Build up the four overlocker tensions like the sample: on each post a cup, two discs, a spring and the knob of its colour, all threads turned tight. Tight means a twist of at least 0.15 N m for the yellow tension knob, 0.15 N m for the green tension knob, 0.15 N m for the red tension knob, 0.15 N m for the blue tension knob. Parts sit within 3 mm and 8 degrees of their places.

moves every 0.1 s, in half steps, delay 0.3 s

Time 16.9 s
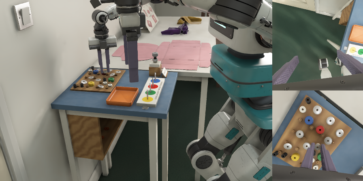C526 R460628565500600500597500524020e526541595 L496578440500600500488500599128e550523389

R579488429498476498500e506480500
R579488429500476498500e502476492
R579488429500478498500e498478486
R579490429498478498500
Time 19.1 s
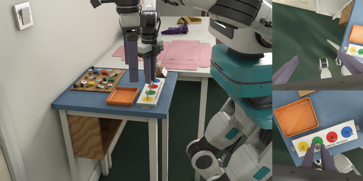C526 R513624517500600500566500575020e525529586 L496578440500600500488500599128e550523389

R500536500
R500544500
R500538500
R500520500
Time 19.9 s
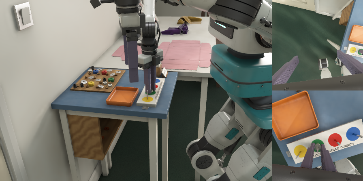C526 R513635517500600500566499575020e522535584 L496578440500600500488500599128e550523389

R500500500500500500514
hold
hold
hold
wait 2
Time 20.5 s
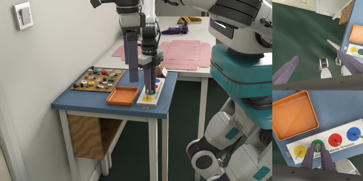C526 R513635517500600500566500575020e522535584 L496578440500600500488500599128e550523389

R500492500
R500478500
R500460500
R500442500
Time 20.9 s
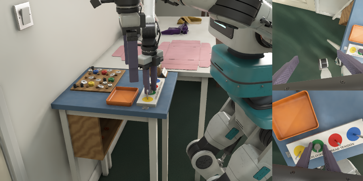C526 R513635517500600500566499575034e522535584 L496578440500600500488500599128e550523389

R486444508502494502500e516470512
R458462521504484504500e512480510
R436484531506476506500e508494514
R429500537506472508500e504506512
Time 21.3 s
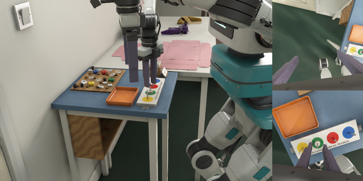C526 R512625518500600500566500575034e524531586 L496578440500600500488500599128e550523389

R425506535506470510500e500510506
R420506531506468510500e498510504
R420506529506468512500e496512500
R420506529506468512500e498510502
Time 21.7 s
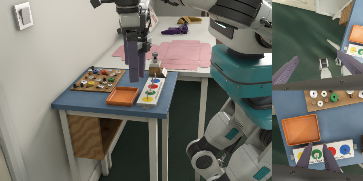C526 R499622525495600504551500586034e526529589 L496578440500600500488500599128e550523389

R420504529504468512500e498510502
R420504529504468512500
R422508527502468514500
R426512525502468514500
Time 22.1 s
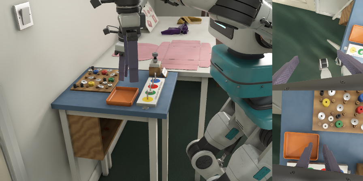C526 R481623531486599505528499596034e525532589 L496578440500600500488500599128e550523389

R434516523502468512500
R446520519502468512500
R462522513500470512500
R478522506498474512500
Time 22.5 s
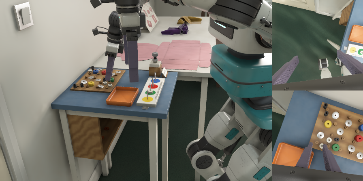C526 R462626538475597502501498600034e525537591 L496578440500600500488500599128e550523389

R492518502498482508500
R498508502
hold
hold
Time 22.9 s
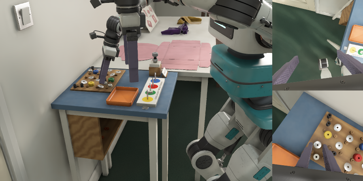C526 R457630539468595496482498598034e526540594 L496578440500600500488500599128e550523389

R496510498502500500500
R492518496
R492522498
R492518500
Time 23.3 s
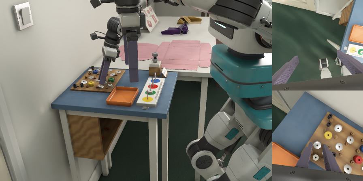C526 R457631540467594496481498598034e526541595 L496578440500600500488500599128e550523389

R494514500
R496510498
hold
hold
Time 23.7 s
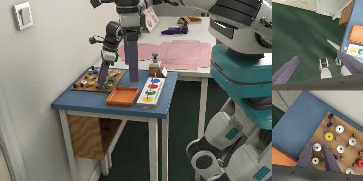C526 R455635539468595496481497598034e524543593 L496578440500600500488500599128e550523389

R500498500500500500487
hold
R500500500
hold
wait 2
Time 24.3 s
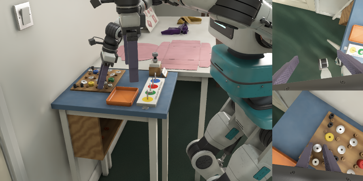C526 R455636539468595496481497598034e524543592 L496578440500600500488500599128e550523389

R500500500500500500494
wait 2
R500486500
R504470500500502500500e504476500
R518458494500506496500e506470500
R538458485502508492500
R564466479502512488500
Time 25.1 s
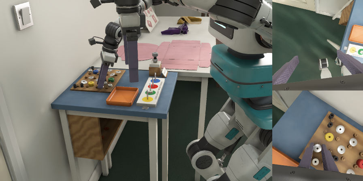C526 R454635539468595496481497598026e524543592 L496578440500600500488500599128e550523389

R584474471500516486500
R596484468500516486500
R597490466500516486500
R597492466500516484500e500480490
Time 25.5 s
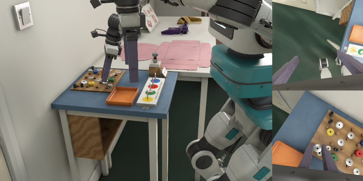C526 R463627536472596499487497599026e526537593 L496578440500600500488500599128e550523389

R597490466500516484500e500480490
R597490464498516484500e500482490
R593488462498514486500
R581490463498514486500
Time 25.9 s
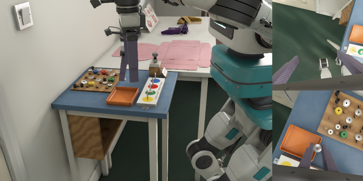C526 R487623528483599502501498600026e527531591 L496578440500600500488500599128e550523389

R568498469496516486500
R548508477496514486500
R530514486498510488500
R514512494498506494500
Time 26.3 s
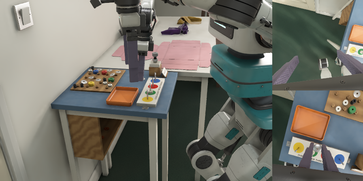C526 R506621520493600502513499599026e526529588 L496578440500600500488500599128e550523389

hold
hold
hold
R498502500
